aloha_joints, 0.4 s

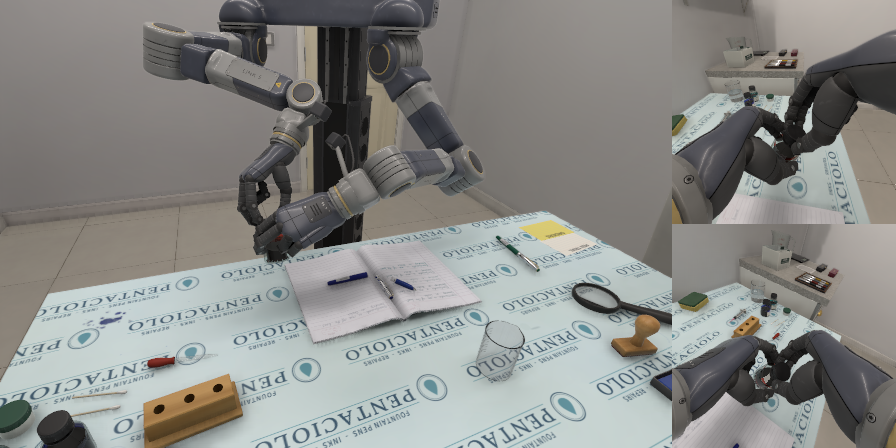R joints -11 91 -105 83 48 -88 143, 499 127 176, 27 30 -91, 82 -57 6, 22, tips 15 28 124, 23 66 126, 5 64 125, -10 43 56, -22 42 51. L joints 65 44 -74 92 83 -58 -5, 511 139 141, -8 -61 -79, -92 36 -18, 38, tips 15 -20 124, 24 -73 125, 6 -74 125, -10 -43 56, -22 -42 51. Torso joints 551. Camera 967 453 483, -80 -34 -49, -40 91 2
[1.129, 0.765, -1.298, 1.600, 1.453, -1.011, -0.086, 0.40, 0.015, -0.020, 0.124, 0.024, -0.073, 0.125, 0.006, -0.074, 0.125, -0.010, -0.043, 0.056, -0.022, -0.042, 0.051, -0.190, 1.587, -1.832, 1.454, 0.835, -1.534, 2.492, 0.23, 0.015, 0.028, 0.124, 0.023, 0.066, 0.126, 0.005, 0.064, 0.125, -0.010, 0.043, 0.056, -0.022, 0.042, 0.051, 0.551]

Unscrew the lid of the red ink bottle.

[1.129, 0.764, -1.299, 1.598, 1.453, -1.010, -0.089, 0.24, 0.017, -0.050, 0.115, 0.022, -0.059, 0.122, 0.005, -0.057, 0.120, -0.011, -0.043, 0.056, -0.022, -0.042, 0.051, -0.026, 1.677, -2.012, 1.673, 0.553, -1.161, 2.212, 0.06, 0.018, 0.059, 0.112, 0.021, 0.047, 0.120, 0.005, 0.050, 0.119, -0.010, 0.043, 0.056, -0.022, 0.042, 0.051, 0.552]
